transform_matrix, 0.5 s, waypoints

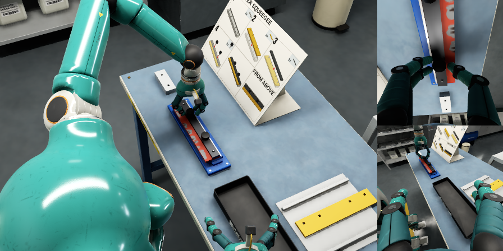R 335 -46 243, 24 86 -45, 96 -26 2, 126, tips 0 -75 146, 12 74 147, -12 74 147. L 334 458 71, -1 1 -100, -100 -4 1, 28, tips 0 23 146, 12 -22 147, -12 -23 147. Base. Camera 114 -440 1120, 15 62 -77, 97 -23 1
right matrix: 0.105 0.965 0.241 0.335 0.440 -0.262 0.859 -0.046 0.892 0.016 -0.452 0.243; gripper: 0.126; thumb: 0.000 -0.075 0.146; index: 0.012 0.074 0.147; middle: -0.012 0.074 0.147
left matrix: 0.042 -0.999 -0.009 0.334 -0.999 -0.042 0.006 0.458 -0.007 0.008 -1.000 0.071; gripper: 0.028; thumb: 0.000 0.023 0.146; index: 0.012 -0.022 0.147; middle: -0.012 -0.023 0.147
base: 0.000 0.000 0.000

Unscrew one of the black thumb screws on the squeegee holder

left matrix: 0.080 -0.997 -0.009 0.334 -0.997 -0.080 0.006 0.458 -0.007 0.008 -1.000 0.071; gripper: 0.018; thumb: 0.000 0.019 0.146; index: 0.012 -0.019 0.147; middle: -0.012 -0.015 0.147
